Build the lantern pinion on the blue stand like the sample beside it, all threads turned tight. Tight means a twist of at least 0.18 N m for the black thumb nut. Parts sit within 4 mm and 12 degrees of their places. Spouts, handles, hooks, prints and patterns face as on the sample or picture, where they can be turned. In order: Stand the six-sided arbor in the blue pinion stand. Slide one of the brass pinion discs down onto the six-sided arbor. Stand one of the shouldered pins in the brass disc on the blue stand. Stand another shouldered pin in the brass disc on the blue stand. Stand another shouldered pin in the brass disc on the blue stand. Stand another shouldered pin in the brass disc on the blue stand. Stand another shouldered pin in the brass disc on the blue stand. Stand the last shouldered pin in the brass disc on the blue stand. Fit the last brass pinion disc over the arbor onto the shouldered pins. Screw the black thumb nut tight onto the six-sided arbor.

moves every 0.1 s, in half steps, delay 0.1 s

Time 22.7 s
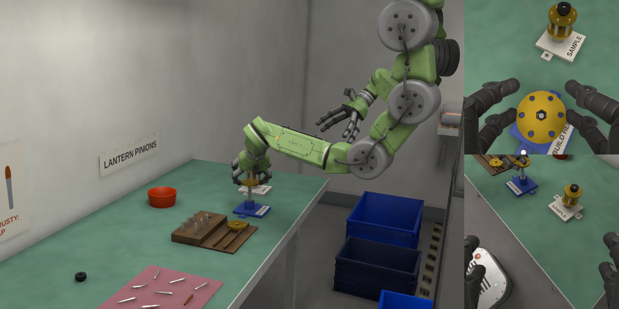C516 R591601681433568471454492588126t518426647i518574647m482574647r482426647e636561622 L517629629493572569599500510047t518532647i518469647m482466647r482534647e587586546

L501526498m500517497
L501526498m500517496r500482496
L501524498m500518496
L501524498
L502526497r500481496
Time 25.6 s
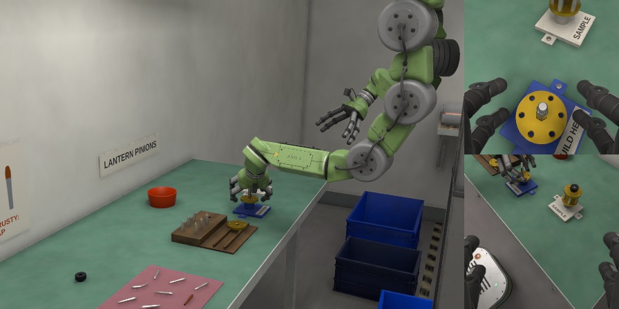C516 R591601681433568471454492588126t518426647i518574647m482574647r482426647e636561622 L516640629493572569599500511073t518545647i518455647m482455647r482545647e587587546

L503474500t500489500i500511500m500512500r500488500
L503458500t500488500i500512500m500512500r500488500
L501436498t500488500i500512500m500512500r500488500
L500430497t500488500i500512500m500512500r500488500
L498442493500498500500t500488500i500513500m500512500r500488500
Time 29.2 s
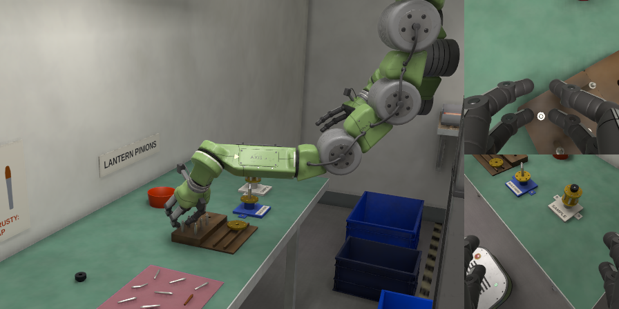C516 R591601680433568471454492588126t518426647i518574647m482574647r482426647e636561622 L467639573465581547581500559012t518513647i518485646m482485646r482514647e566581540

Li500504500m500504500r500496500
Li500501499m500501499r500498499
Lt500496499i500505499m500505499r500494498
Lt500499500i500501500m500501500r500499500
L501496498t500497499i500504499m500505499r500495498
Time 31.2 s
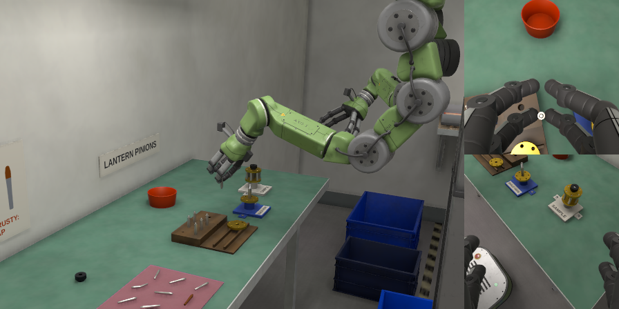C516 R591601681433568471454492588126t518426647i518574647m482574647r482426647e636561622 L498618613450581531553501585004t518510646i518490647m482490647r482511647e588581546

L568498583502478501500m500503498
L556502569503482500500
L543508552501486498500m500504498
L526522529r500496499
L512536511
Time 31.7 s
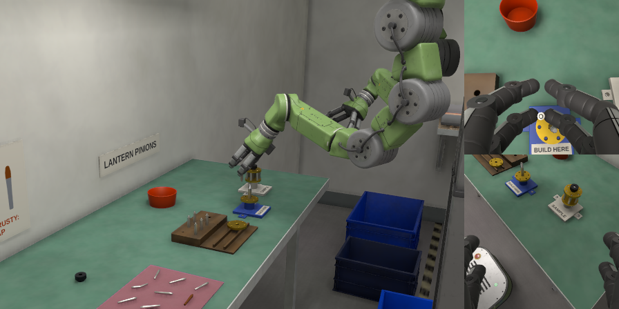C516 R591601681433568471454492588126t518426647i518574647m482574647r482426647e636561622 L508620627447581525542501591004t518510646i518490647m482489647r482510646e589581551

L503550500
L501554498
L501540498
L502526497
L502512497
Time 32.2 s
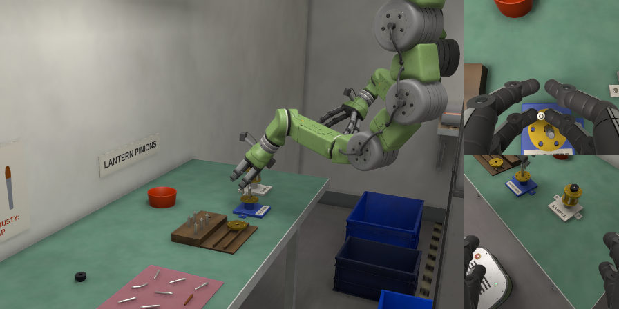C516 R591601681433568471454492588126t518426647i518574647m482574647r482426647e636561622 L509631627447581525543500590004t518510646i518490647m482489647r482510647e589582551

Lr500495498
Lm500505499
L501498498500498500500
hold
Lm500505498
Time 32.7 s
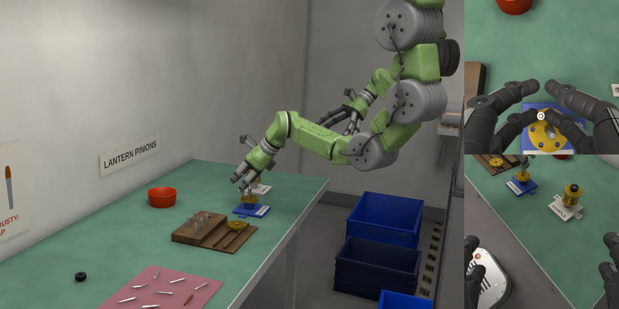C516 R591601681433568471454492588126t518426647i518574647m482574647r482426647e636561622 L509632627447581524542500591004t518510646i518490647m482490647r482510647e589582551

hold
hold
L501498498496500502500
L501500498492500504500
L500502500
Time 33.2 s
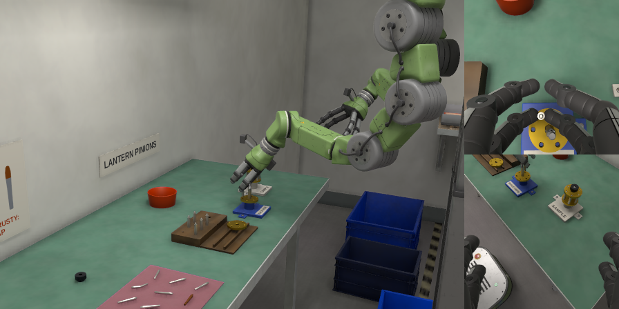C516 R591601681433568471454492588126t518426647i518574647m482574647r482426647e636561622 L509632627446581522542503591004t518510646i518490647m482490647r482510647e589582552

L501506498
L501508498
L501510498
L501506498r500494498
L501504498m500505497
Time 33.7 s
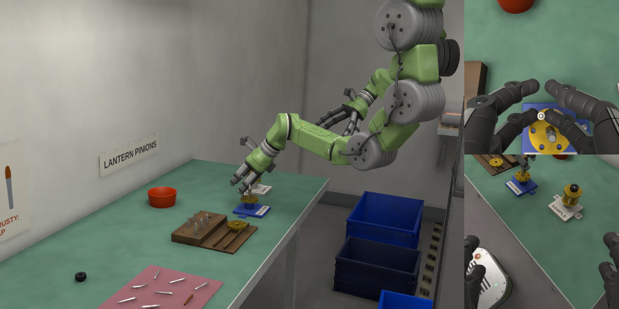C516 R591601681433568471454492588126t518426647i518574647m482574647r482426647e636561622 L509634627446581522542504591004t518510646i518490647m482490647r482510647e589583552

hold
L501502498
hold
hold
Lt500503500i500497500m500502498r500499498
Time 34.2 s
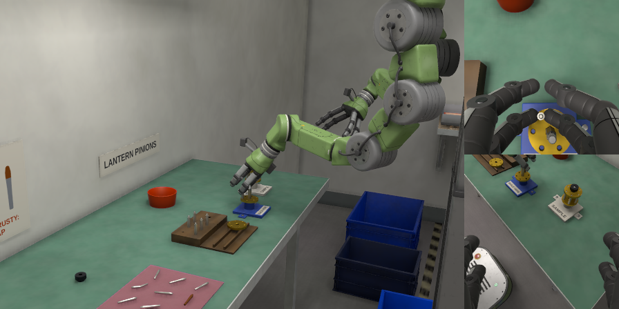C516 R591601681433568471454492588126t518426647i518574647m482574647r482426647e636561622 L509634627446581521542504591004t518510646i518490647m482490646r482510647e589583552

Lt500505501i500495500m500499499r500502499
Lt500505500i500495500m500498499r500503499
Lt500503500m500497499r500503499
Lm500497500r500503500
Lm500497501r500503501
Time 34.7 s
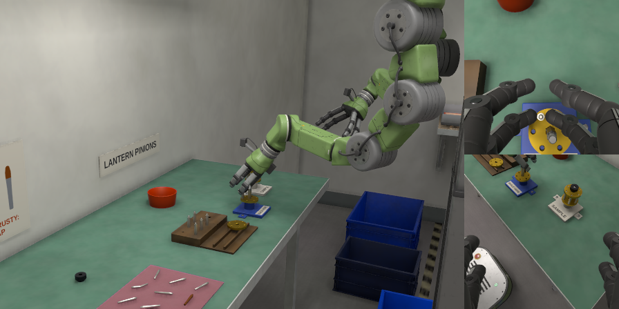C516 R591601681433568471454492588126t518426647i518574647m482574647r482426647e636561622 L509635627446581521542504591015t518516646i518485647m482487645r482513645e589583552

L501496498
L501492498m500498501
L501488498m500499501
L502476497
L500464497t500502500i500498500m500498500r500502500
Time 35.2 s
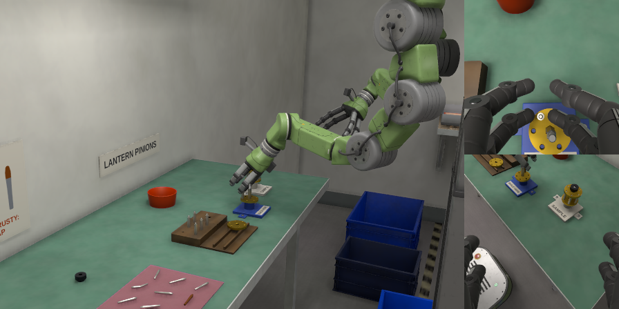C516 R591601681433568471454492588126t518426647i518574647m482574647r482426647e636561622 L509632627446581521542504591015t518516646i518485647m482484646r482515646e589582552

L496452495500502500500m500498500
L492454487498504499500
L476468469498508496500
L458488449496512495500
L441498429494516491500
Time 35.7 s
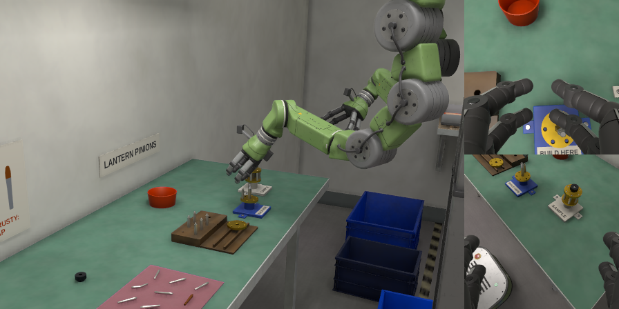C516 R591601681432568471454492588126t518426647i518574647m482574647r482426647e636561622 L502624619450583524549505587019t518518646i518483647m482483646r482517646e588581550

L432500417496518489500
L427500413496520489500
L427500413496520489500
L427498413494520488500
L429500415493520490500
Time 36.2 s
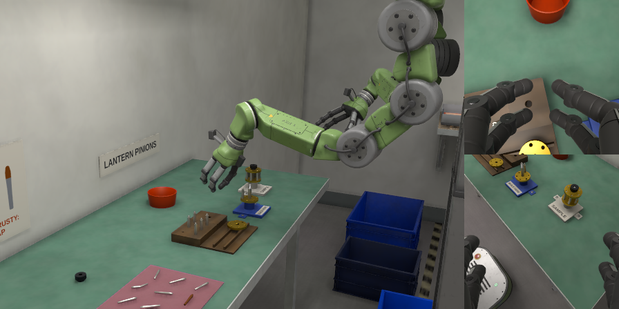C516 R591601681432568471454492588126t518426647i518574647m482574647r482426647e636561622 L485624599463589528563502578019t518518646i518483647m482483646r482517646e578578549

L432504417494520491500
L436512422494518491500
L451526439496514492500
L468544459496510495500
L487554480
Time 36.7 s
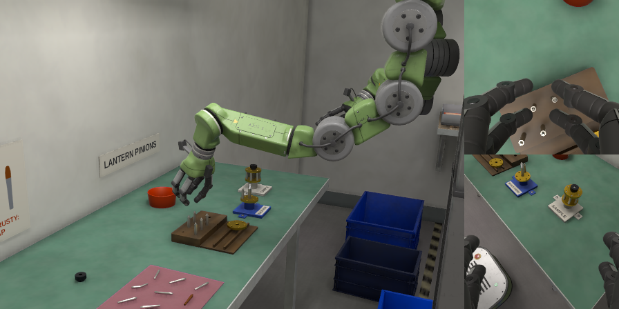C516 R591601680433568471454492588126t518426647i518574647m482574647r482426647e636561622 L470632581474592529574499567019t518518646i518483647m482482646r482517646e562574547

L498554493
L504542501
L502526501
L503512500
hold
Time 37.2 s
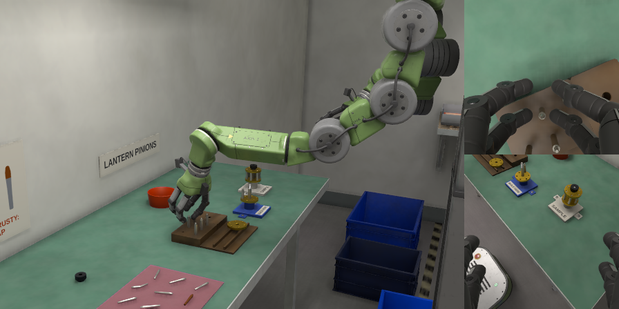C516 R591601681433568471454492588126t518426647i518574647m482574647r482426647e636561622 L470640581474592529574500567019t518518646i518483647m482482646r482517646e562576547

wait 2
L502500501
L503500502t500498500i500503500m500502500r500498500
Lt500495500i500505500m500505500r500496500
Li500505500r500496500
Lt500495500i500505500m500505500r500496500
